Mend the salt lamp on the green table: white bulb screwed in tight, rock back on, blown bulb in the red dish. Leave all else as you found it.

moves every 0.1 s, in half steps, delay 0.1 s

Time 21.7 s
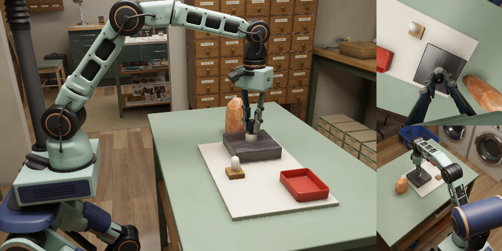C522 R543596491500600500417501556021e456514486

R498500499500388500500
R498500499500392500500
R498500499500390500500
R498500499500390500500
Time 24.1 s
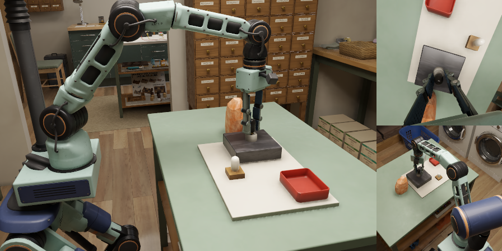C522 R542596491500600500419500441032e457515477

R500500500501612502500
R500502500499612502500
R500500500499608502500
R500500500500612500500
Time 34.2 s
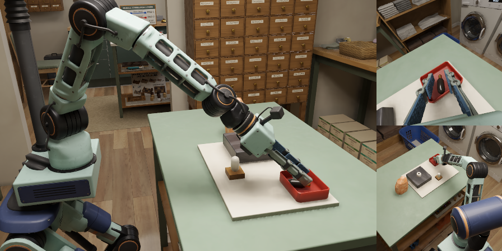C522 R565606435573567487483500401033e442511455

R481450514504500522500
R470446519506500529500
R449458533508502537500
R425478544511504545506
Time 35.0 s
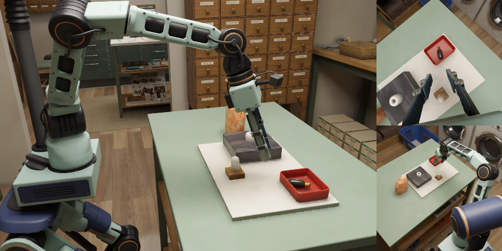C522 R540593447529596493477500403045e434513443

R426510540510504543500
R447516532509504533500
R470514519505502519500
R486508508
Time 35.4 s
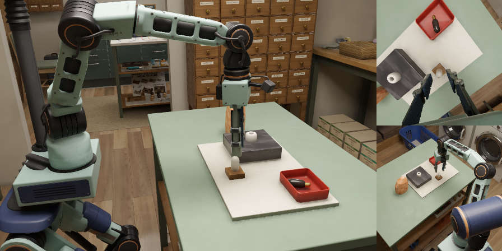C522 R526595455502600500474500403045e438514444

hold
hold
hold
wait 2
R502532501500500500492
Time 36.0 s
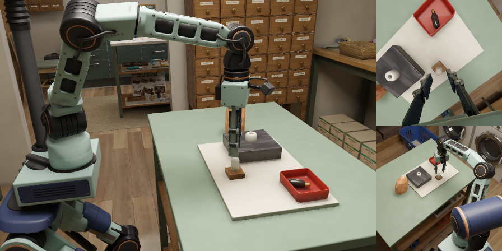C522 R525595455500600500474500403045e438514444

R502562499500500500489
R502568499
R501556502500500500480
R500532500
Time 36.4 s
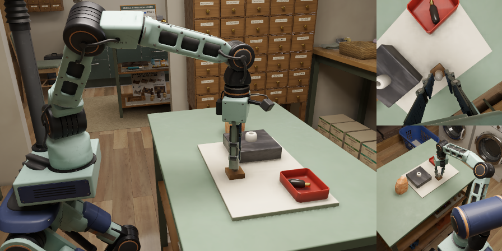C522 R525607455500600500474500403032e441517442

hold
hold
R500500500
hold
R500500500500500500490
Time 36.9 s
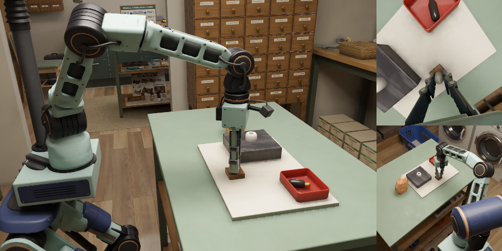C522 R525609455500600500474500403022e441518442

hold
hold
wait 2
R500470500
R501440502
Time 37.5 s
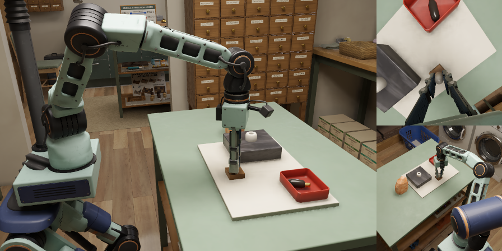C522 R525609455500600500474500403022e441518442

R506420513500498500500
R515420529500494500500
R525440553500484500500
R536464575500474500500
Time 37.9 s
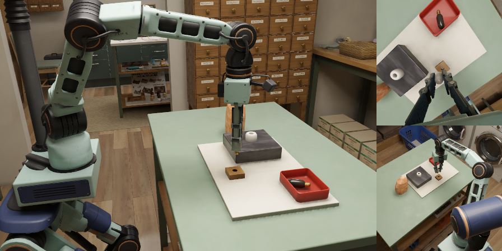C522 R527592459501600500477500403021e440514446

R541488586500470500500
R542496590500470500500
R542502588500472500500
R540506582500474500500
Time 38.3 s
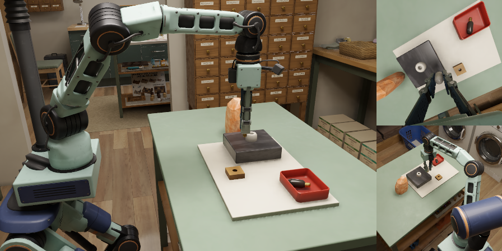C522 R536589478500600500499500400021e450518452

R531510564500480500500
R520512542501486498500
R511510524501492498500
hold
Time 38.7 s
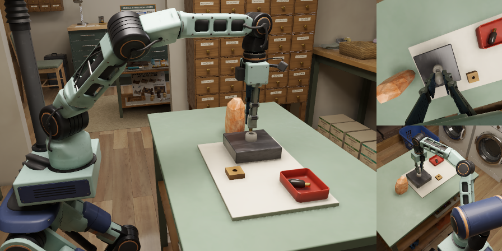C522 R542591490500600500513500401022e460523458

hold
hold
hold
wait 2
R502510499
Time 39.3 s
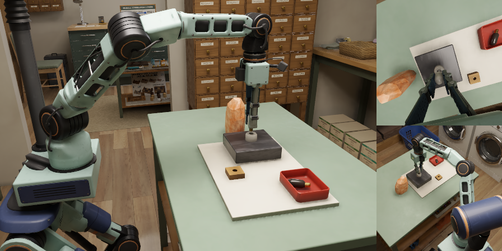C522 R542591491500600500513500401022e460523458

R502518499
R502520499
R500514500500508500500
R500508500500546500500e499498502
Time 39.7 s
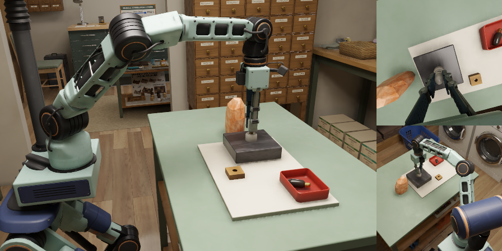C522 R543595491500600500513500401022e461524458

R500504500501588502500
R500504500501606502500
R499504498501612502500
R499504498501614502500
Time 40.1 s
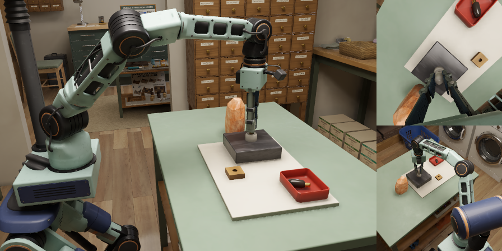C522 R543595491500600500452500412021e460522460

R499504498499614502500
R499504498499614502500
R499504498499612502500e497492519
R499504498499612502500
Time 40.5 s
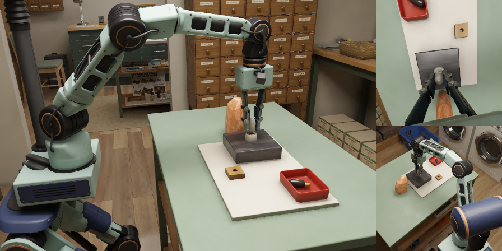C522 R543595491501600500402501478021e458519466

R499504498501612504500
R499504498501614504500
R499504498499612504500
R499504498499612504500
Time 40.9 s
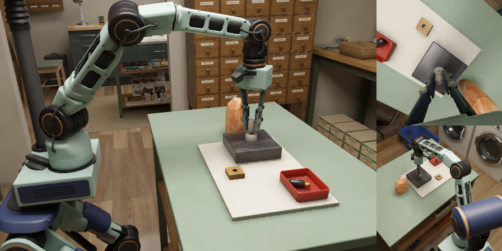C522 R543595491501600500419501558021e457517471

R499504498499612502500
R499504498501612502500
R498504499501610502500e500496515
R498504499501612502500
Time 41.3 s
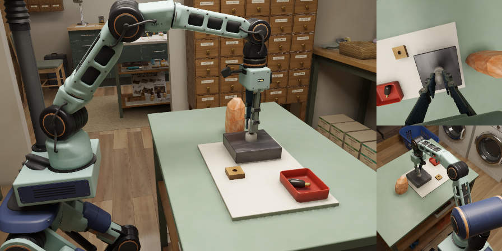C522 R543595491501600500488500599021e457515476

R498504499501614504500
R498504499501612504500
R498504499501612502500
R498504501501614502500
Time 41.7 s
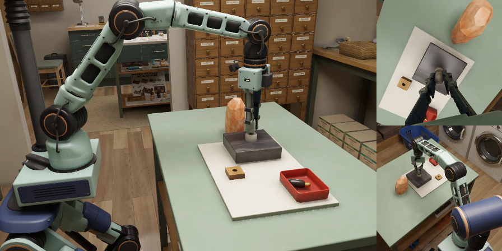C522 R543595491500600500566500575021e456514480

R500504500501610502500
R500504500501610502500
R500504500499612502500e500500515
R500504500499610502500
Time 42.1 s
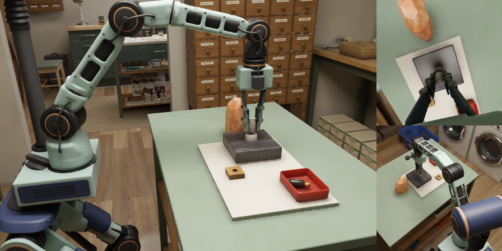C522 R542595490501600500600499501021e456514485

R500504500501610502500
R500504500501612502500
R500504500501614502500
R500504500501612502500
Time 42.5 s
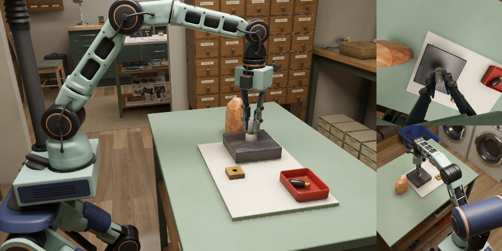C522 R542595491501600500568499427021e456513488

R500504500501606502500
R500504500501582502500e505506526
R499506498501552502500e506512550
R499506498501536502500e509520574
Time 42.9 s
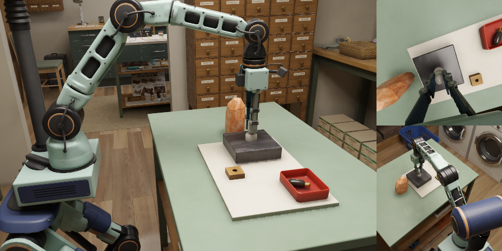C522 R542595491501600500508500400021e456514493

R501506498499534502500e512528586
R501504498498522501500e510524564
hold
R501502498498502501500
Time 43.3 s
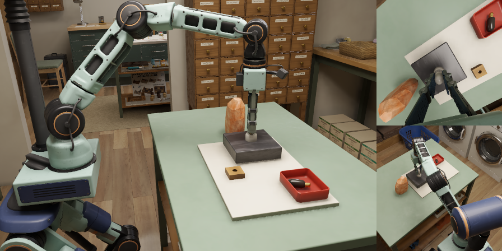C522 R542595491500600501488501401021e457518508

hold
R501502498498500501510
hold
R501502498498498501500
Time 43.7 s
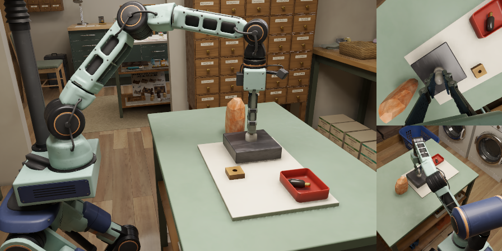C522 R542596490500600500488500401026e457519509

R501502502500466500500
R501500502500422500500
R500500500499396498500
R500498500500388500500
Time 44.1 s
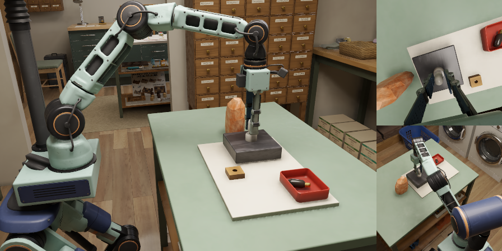C522 R543596490500600500526500403032e457518507

R498500501500390500500
R500500500502388499500
R500498500502390499500
R500500500500388500500
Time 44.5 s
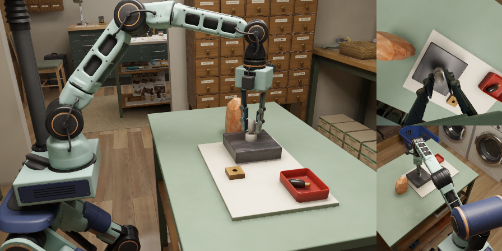C522 R542596490500600500589500454032e456516502

R500502500500388500500
R500500500500390500500
R500498500500388500500
R500500500500388500500
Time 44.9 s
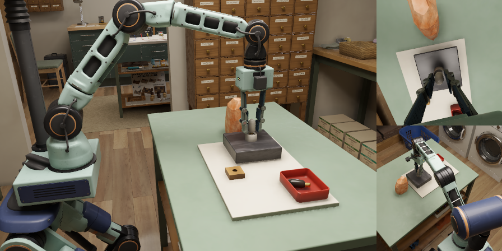C522 R542596490500600500593500536032e456515498

R500500500502392499500
R500500500502388499500
R500500500500388500500
R500502500500388500500
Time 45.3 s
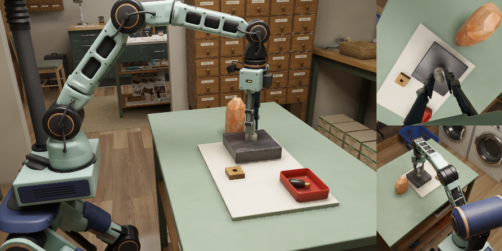C522 R542596490500600500537500593032e456514493

R500500500500388500500
R500500500499388498500
R500500500501390498500
R500500500502388499500
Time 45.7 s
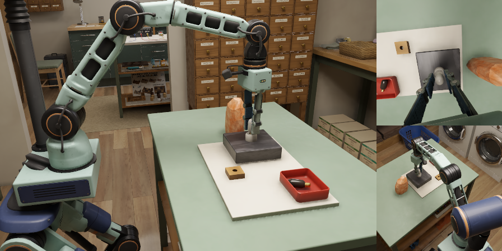C522 R542596491500600500455500589032e456514489

R500500500500390500500
R500500500500388500500
R498500501500390500500
R500500500500390500500
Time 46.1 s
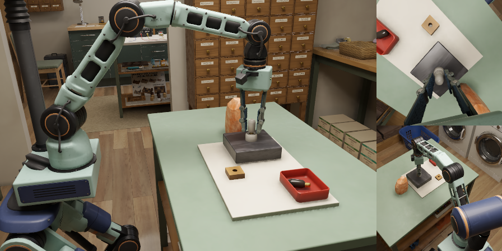C522 R542596490500600500404500527032e456514484

R500500500499388498500
R500500500501388498500
R500500500502388499500
R500502500500390500500
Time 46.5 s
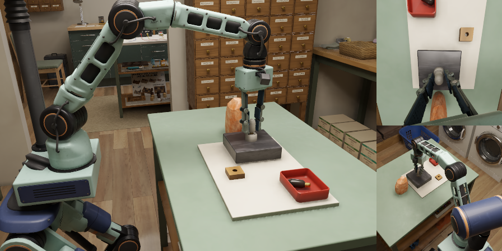C522 R542596490500600500416500446032e456514480

R500502500499390498500
R498498501499390498500
R500498500500408500500
R500500500500434500500
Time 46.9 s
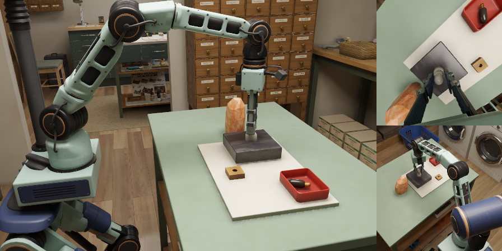C522 R542596491500600500482500402032e457515475

R500502500502452499482e502508479
R500500500502468499500e505510474
R501500498500488500500
hold
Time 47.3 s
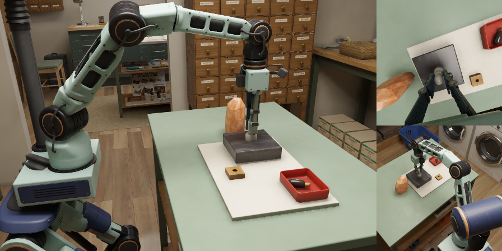C522 R542596491500600500513500401022e458517471

R500498500500504500500
R500498500500538500500
R500500500500582500492
R500500500498604501500
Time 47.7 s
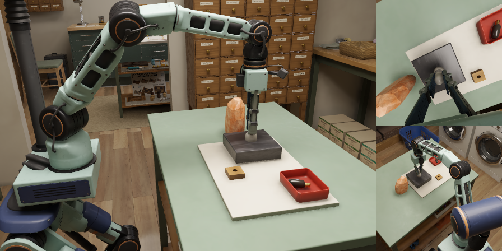C522 R542596491500600500493500400021e458517471

R499500498499608502500
R499500498501610502500
R499500498499612502500
R499500498499612502500
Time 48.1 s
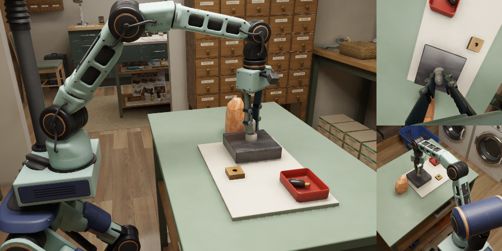C522 R542596491500600500422501437021e457515476

R499500498499612502500
R499500498499612502500
R499500498499612502500
R499500498499610502500
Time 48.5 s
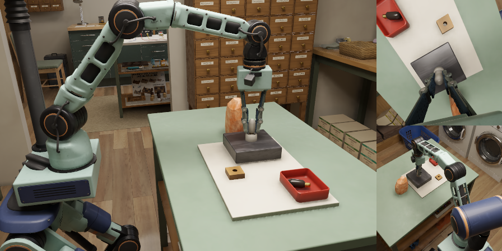C522 R543596491501600500401501516021e456514481

R499500498499612502500
R499500498501612502500
R499500498501610502500
R499500498501612502500
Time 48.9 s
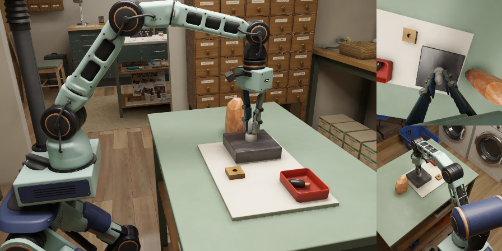C522 R543596491501600500445501584021e456514485

R498500499501612502500
R498500499501610502500
R498500499501610502500
R498498499501610502500
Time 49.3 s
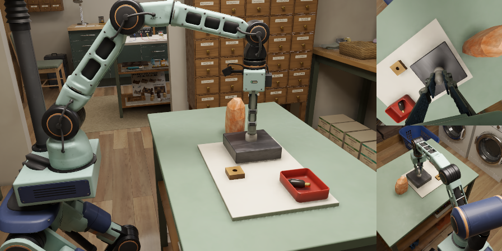C522 R543596491501600500525500597021e456514490

R498498499501614502500
R498498499501610502500
R500498500500612500500
R500498500500610500500
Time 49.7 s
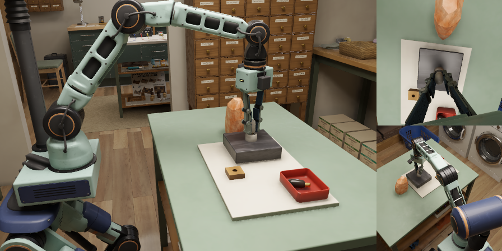C522 R543596490500600500589500545021e456514494

R500498500500610500500
R500498500500610500500
R500498500500612500500
R500498500500610500500
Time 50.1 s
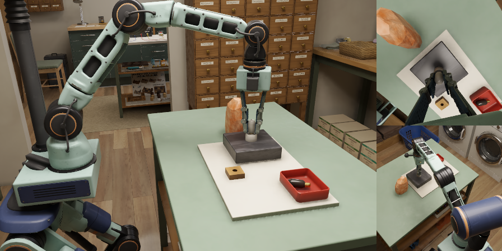C522 R542596490500600500593500464021e456515498

R500498500500610500500
R500498500501612502500
R502498499501610502500
R502498499500588500500
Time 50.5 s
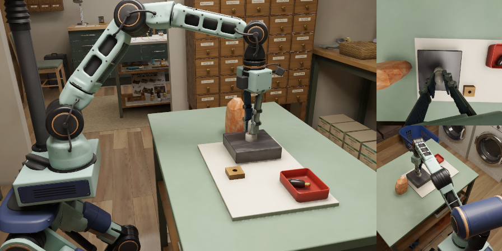C522 R542596491500600500536500407021e456516503

R502498499500562500500
R501498498500548500500e504510520
R501498498500532500500e504512528
R501498498500514500500
